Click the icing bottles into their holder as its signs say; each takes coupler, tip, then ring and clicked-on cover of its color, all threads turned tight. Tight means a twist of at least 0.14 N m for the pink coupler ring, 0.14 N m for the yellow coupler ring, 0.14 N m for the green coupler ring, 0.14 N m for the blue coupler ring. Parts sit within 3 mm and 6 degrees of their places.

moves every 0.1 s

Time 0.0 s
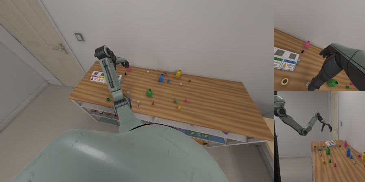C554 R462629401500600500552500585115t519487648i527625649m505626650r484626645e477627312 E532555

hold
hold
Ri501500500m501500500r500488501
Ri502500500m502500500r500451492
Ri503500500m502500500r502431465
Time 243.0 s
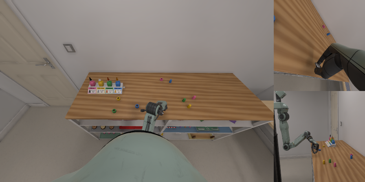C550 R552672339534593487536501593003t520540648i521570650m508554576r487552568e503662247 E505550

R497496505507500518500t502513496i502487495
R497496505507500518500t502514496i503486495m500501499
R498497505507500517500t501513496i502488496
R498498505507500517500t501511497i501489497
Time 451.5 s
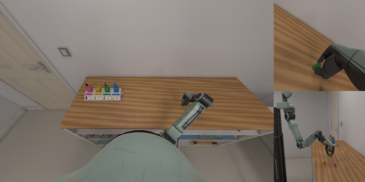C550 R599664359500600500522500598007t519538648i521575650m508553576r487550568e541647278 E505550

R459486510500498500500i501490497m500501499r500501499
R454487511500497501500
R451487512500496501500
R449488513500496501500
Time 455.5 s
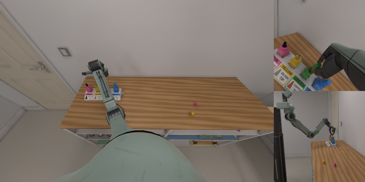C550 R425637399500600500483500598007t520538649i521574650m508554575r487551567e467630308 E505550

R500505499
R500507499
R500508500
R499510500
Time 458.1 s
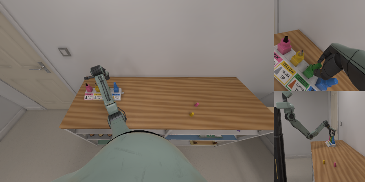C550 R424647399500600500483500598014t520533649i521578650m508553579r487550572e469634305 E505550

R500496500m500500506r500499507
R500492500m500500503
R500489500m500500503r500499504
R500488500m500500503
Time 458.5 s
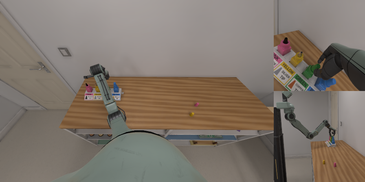C550 R424644399500600500483500598014t520533649i521579650m508552586r487549579e468633306 E505550

R500488500m500500503
R500491500m500500503
R501495500
hold
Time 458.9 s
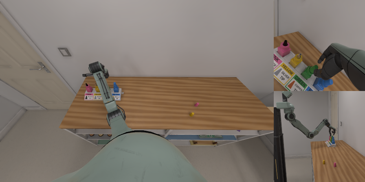C550 R425640399500600500483500598014t520533649i521579650m508552590r487548580e468632307 E505550

hold
hold
Rt500504500i500497500
Rt499506500i500496500
Ri500496500
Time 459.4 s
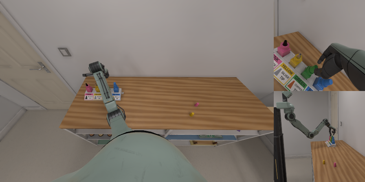C550 R425640399500600500483500598008t520537649i521576650m508552590r487548580e468631307 E505550

Rt499505500i500496500
Rt500505500i500496500
Rt500505500i500496500
Rt500505500i500495500
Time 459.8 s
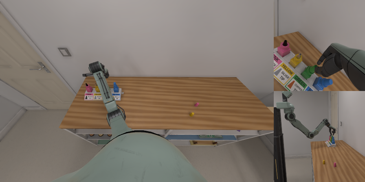C550 R425640399500600500483500598000t519543649i521572650m508552590r487548580e468631307 E505550

Rt500505500i500495500
Rt500505500i500495500
Rt500505500i501495500
Ri501495500
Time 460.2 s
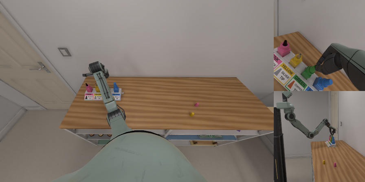C550 R425640399500600500483500598000t519548649i522566651m508552590r487548580e468631307 E505550

Rt500503499i500497499m500500499
R501502500t501508497i501492497m500500497r500500497
R501504500t501506498i501495498m500499496r500500496
R500507500m500500496
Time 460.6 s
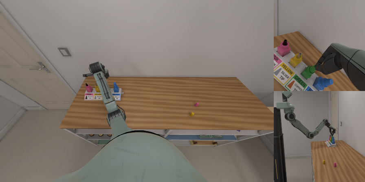C550 R425641399500600500483500598000t519550649i522564650m508552586r487548576e468632307 E505550

R500510500t500505499m500500496r500501497
R500512500t501508498i501493498m500500497r500501497
R500515500m500500496r500500497
R500517501r500501497
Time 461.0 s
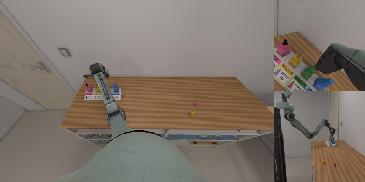C550 R424642400499600501483498598000t519550649i522564650m508552581r487549573e468633307 E505550

R500518501m500500497r500501497
R500518501m500501497
hold
R500515501r500501499
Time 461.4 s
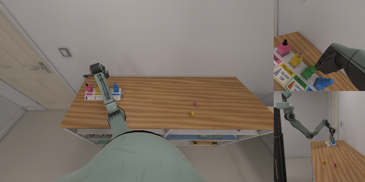C550 R424642400499600502483498598000t519550649i522564650m508553578r487550570e468633307 E505550

R500510501
R500504501
R500498501
R500495500
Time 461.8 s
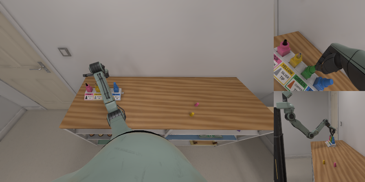C550 R425641399500600500483500598000t519550649i522564650m508553578r487551570e468632307 E505550

hold
hold
R500499500
hold
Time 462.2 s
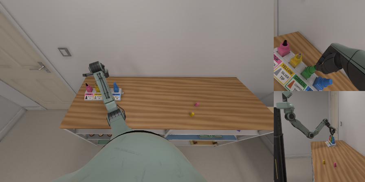C550 R425640399500600500483500598000t519550649i522564650m508553578r487551570e468631307 E505550

hold
R504497499t501507498
R509495497500501500500t501499499i500501499m500500502r500499502
R517495494500502500500t500483500i498515500m500500507r500498506
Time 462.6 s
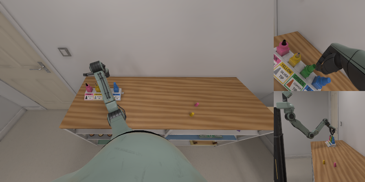C550 R427639398500600500484500599000t519549649i522566650m508553580r487550571e468632307 E505550

R526496492500502500500t500474500i497524500m500498509r500497508
R535498489500503500500t500476500i498522500m500501505r500499507
R542499486499504500500i499512500m500500503r500500504
R548501484499504500500m499500503
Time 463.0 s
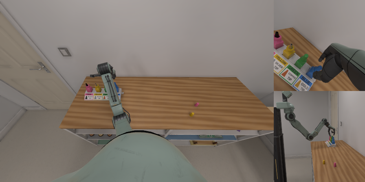C550 R444638393500600500489500599029t520523649i520590650m508553587r487549579e475637304 E505550

R551502484500504500500t500499500m499500502
R552504483500505500500m500500502
R553505483499505499500
R553506484499505499500i500499500
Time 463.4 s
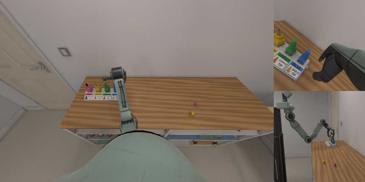C550 R467639386499600501496499600030t519522649i520590650m508552590r487549579e487644299 E505550

R552507484499505500500
R552507483499505500500
R552507483499505499500
R552508483499504499500
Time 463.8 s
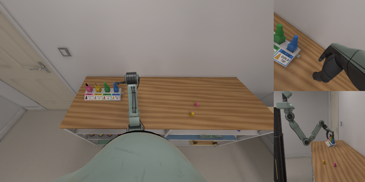C550 R487642379499600500502500600029t519522649i520590650m508552590r487549579e497649292 E505550

R552508484500504499500
R552508484500505499500
R552509483499505500500
R551509483499505500500
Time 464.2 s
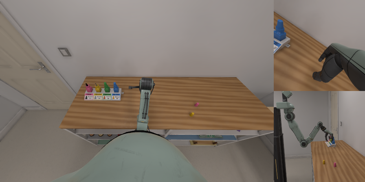C550 R513647371499600500510500600029t519522649i520590650m508552590r487549579e507653285 E505550

R551509483500505499500
R552509483500505499500
R552509483499505499500
R552509484499505499500
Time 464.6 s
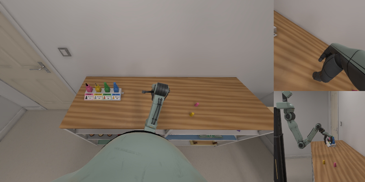C550 R537650364500600500517500598029t519522649i520590650m508552590r487549579e514655278 E505550

R552509484500505500500
R551509483500504500500
R551509483500504499500
R551509483500505499500
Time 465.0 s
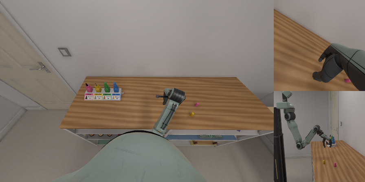C550 R560654357499600500524500597029t519522649i520590650m508552590r487549579e521655274 E505550

R552509483500505499500
R552509484500505499500
R551509484500505499500
R551509483500505499500
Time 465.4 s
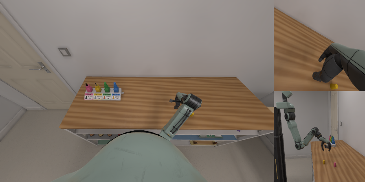C550 R580658351499600500530500595029t519522649i520590650m508552590r487549579e529654271 E505550

R551509483500505499500
R552510483499505499500
R551509484499505500500
R546509486500504500500
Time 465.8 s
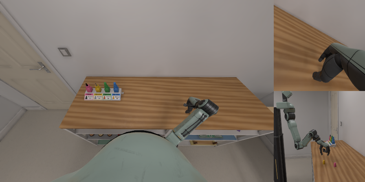C550 R606663343499600500538501593029t519522649i520590650m508552590r487549579e539651270 E505550

R540509487500504499500
R531509490
R522508493500502499500
R513506496
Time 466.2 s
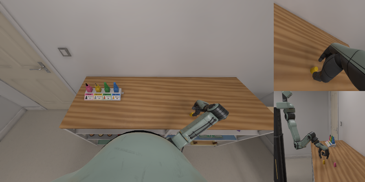C550 R618667339499600500541501591029t519522649i520590650m508552590r487549579e545648270 E505550

R506505498500501499500
R502503499
hold
hold
hold
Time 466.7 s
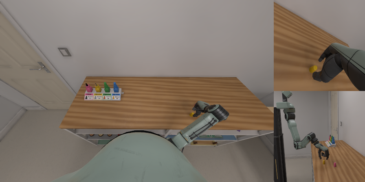C550 R619668338500600500542500591029t519522649i520590650m508552590r487549579e546648269 E505550

hold
R500503500t500504500i500495500
R500507500t500505500i500494500
R500513500t500505500i500494500
R500517501t500504500i501494500
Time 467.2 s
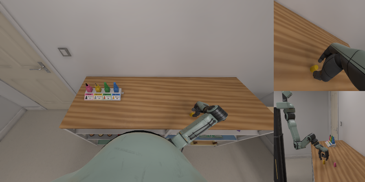C550 R619671339500600500541500591022t520527649i520584650m508552590r487549579e545649269 E505550

R500515500t500504500i501493500
R500510500t500504500i501494500
R500505500t500504500i500494500
Rt500505500i500494500
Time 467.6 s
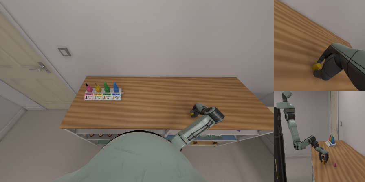C550 R620676339500600500541500591014t520531649i521576651m508552590r487549579e543650268 E505550

Rt500505500i501494500
Rt500505500i501493500
Rt500503499i501496499m500500499
Rt500507498i501493497m500500497r500500498
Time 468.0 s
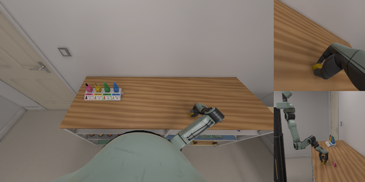C550 R620676339500600500541500591009t520534649i521572651m508552590r487549579e543650268 E505550

Rt501511497i502490496m500499496r500500496
Rm500500496
R499499500t501511497i501489497m500500496r500500497
R499496500m500500496r500500497
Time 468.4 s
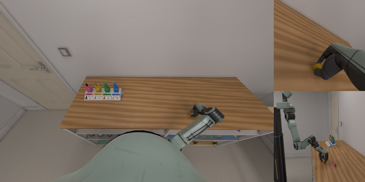C550 R619676339500600500541500591008t520535649i522572650m508552585r487549575e543650268 E505550

R499492500m500500496r500500497
R496488501m500500496r500501497
R490486503500499500500m500500496r500501497
R482487505500498500500
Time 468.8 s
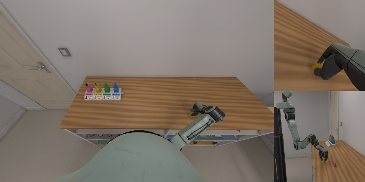C550 R618672339500600500541500591008t520535648i521572650m508552580r487549572e543650268 E505550

R475487507500497500500m500501497r500501497
R468487510500497500500
R462488511500496500500
R456489513500495501500m500501499r500501499
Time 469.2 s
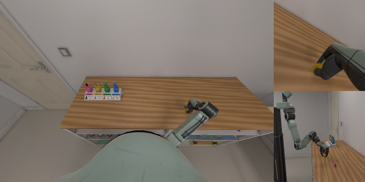C550 R606666342501600500537500593008t520535648i521572650m508553577r487551568e537652269 E505550

R451489515500495501500
R448489515500494501500
R448489515500494501500
R448490516500495501500
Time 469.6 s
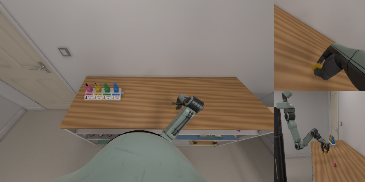C550 R581661349500600500529499596009t520535648i521572650m508554576r487551568e529655270 E505550

R448490516500494501500
R447490515500494501500
R448489515500495500500
R447490516500494501500
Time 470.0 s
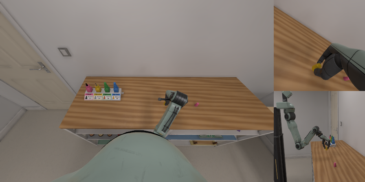C550 R558656356501600500521500598009t520535648i521572650m508554576r487551568e521656271 E505550

R447490516500494501500
R448490515500494501500
R449490515500494501500
R448490516500495501500
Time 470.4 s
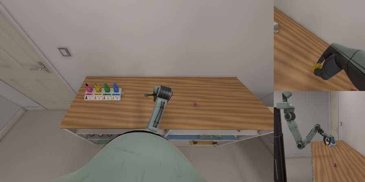C550 R534652362501600500512500599009t520535648i521572650m508554576r487551568e514656275 E505550

R448489516500495501500
R448489516500494501500
R448490515500494500500
R448491515500494500500
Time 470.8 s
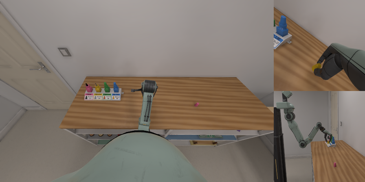C550 R511647369501600500504500600009t520535648i521572650m508554576r487551568e507654282 E505550

R448490516501494501500
R448490515500495501500
R448490515500495501500
R448490516500494501500
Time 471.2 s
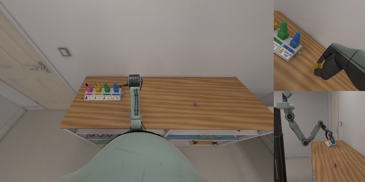C550 R488643375500600500496500600009t520535648i521572650m508554576r487551568e498650290 E505550

R448491515501494501500
R448491515501495500500
R448491515500495500500
R448491515500494501500
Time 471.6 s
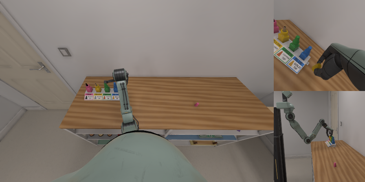C550 R464639382501600499487501599009t520535648i521572650m508554576r487551568e487645297 E505550

R448492515501494501500
R449493516501494501500
R449493516501495501500
R448494515501495501500
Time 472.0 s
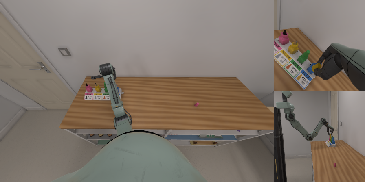C550 R441635388500600500479500598009t520535648i521572650m508554576r487551568e476638303 E505550

R448496515501494500500
R450497515500494500500
R452498515500495501500
R457500513501496501500
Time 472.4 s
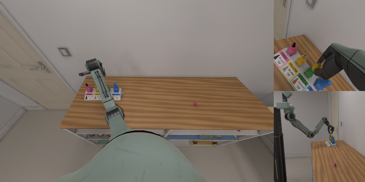C550 R418634395501600499471501596009t520535648i521572650m508554576r487551568e465629308 E505550

R463502511501496501500
R471504509501497501500
R478506508501498501500
R486507506501498501500
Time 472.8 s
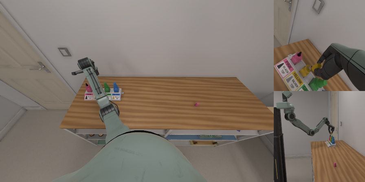C550 R405635398501600499466501594009t520535648i521572650m508554576r487551568e458623310 E505550

R493506504
R498504501
R500501500
hold
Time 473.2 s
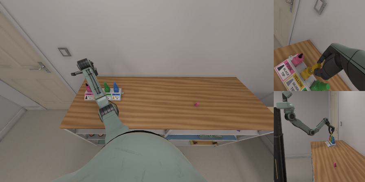C550 R402637399500600500465500594009t520535648i521572650m508554576r487551568e458622310 E505550

hold
hold
R500502500
R500505499
R501508499
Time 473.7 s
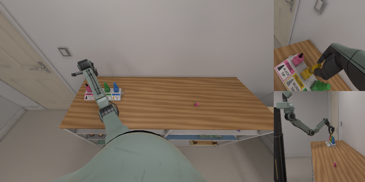C550 R402639399500600500465500594009t520535648i521572650m508554576r487551568e458623310 E505550

R501509499
R500509500
R500510500
R500510500
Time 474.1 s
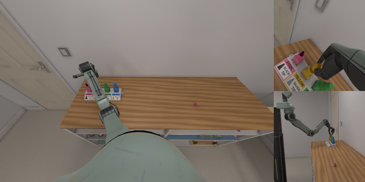C550 R402643399500600500465500594009t520535648i521572650m508554576r487551568e459625309 E505550

R500509500
R500507500
R500505500
R500505500
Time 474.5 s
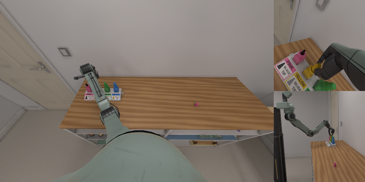C550 R402646399500600500465500594009t520535648i521572650m508554576r487551568e459626308 E505550

R500505500
hold
hold
Rt501505499i501494498
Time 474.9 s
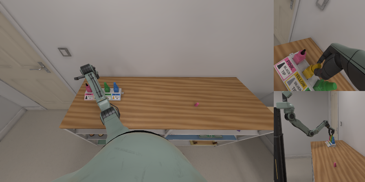C550 R402647399500600500465500594009t520535648i521572650m508554576r487551568e459626308 E505550

R500500500t499500500i500499500
R500499500t500499500i500501500
R500497500i500501500
R500493500i500501500
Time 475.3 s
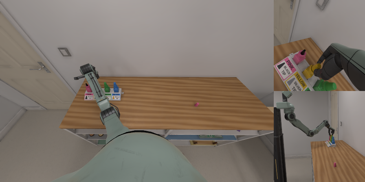C550 R402646399500600500465500594012t520533649i521574651m508554576r487551568e459626308 E505550

R500489500t500499500i500501500
R500488500t500495500i499505500m500500501r500500501
R501489500i499508499m500501504r500498505
R501492500t500497500i499506499m500498508r500499506
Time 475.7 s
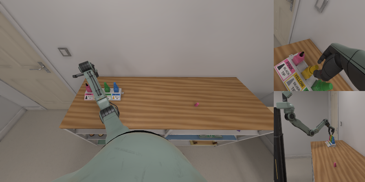C550 R402641399500600500465500594019t520529649i520580650m508555579r487550571e459625309 E505550

R500495500t500501500m500498509r500499507
R500497500r500499506
Rt500502500r500499505
Rt500502500m499500503r500499503
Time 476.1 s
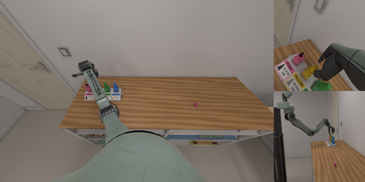C550 R402640399500600500465500594017t520531649i520582650m508552587r487549579e458624309 E505550

hold
Rm500500503
Rt499504500i500496500
Rt499504500
Rt500504500i501496500
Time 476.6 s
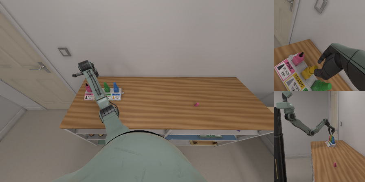C550 R402640399500600500465500594011t519535649i520578650m508552590r487548579e458624309 E505550

Rt500504500i500496500
Rt500504500i500496500
Rt500504500i500496500
Rt500504500i500496500
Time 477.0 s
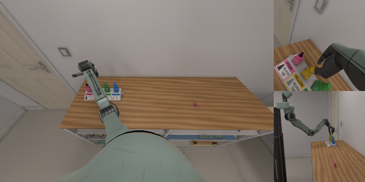C550 R402640399500600500465500594004t520540649i521574650m508552590r487548579e458624309 E505550

Rt500504500i500496500
Rt500504500i501496500
Rt500504500i501496500
Rt500504500i501496500
